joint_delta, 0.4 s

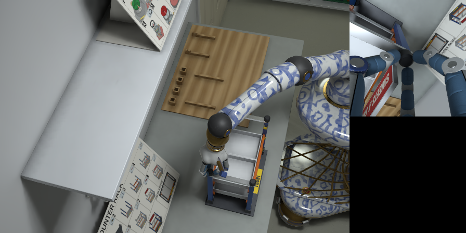R joints -43 54 18 42 -15 76 54, 482 507 290, 10 14 -99, 99 2 10, 20, tips 0 -20 147, 14 8 147, -16 9 147. Torso joints 580. Base. Camera 306 1159 1684, 21 -50 -84, -96 -28 -8

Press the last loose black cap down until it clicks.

R499501500484501514497484t500508500i491495499m508496500 B500500500
